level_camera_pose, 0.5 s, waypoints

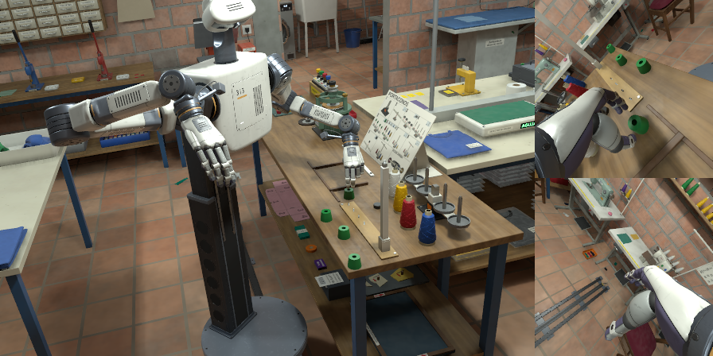R -170 500 1084, 0 100 0, 59 0 -81, 96, tips 15 -12 123, 21 106 124, 4 106 125, -13 107 122, -28 104 102. L 235 906 1760, 0 100 0, 4 0 100, 50, tips 14 -14 124, 24 -79 125, 7 -79 125, -10 -40 66, -21 -39 59. Base. Camera 976, -4 44 90, 100 10 0
R457625521500600500559500419096t500500500i500500500m500500500r500500500l500500500 L559727690500600500504500600050t500500500i500500500m500500500r500500500l500500500 B500500500

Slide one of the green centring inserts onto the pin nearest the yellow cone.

R458625521 L558736690500600500504500600050r500500499l500499499
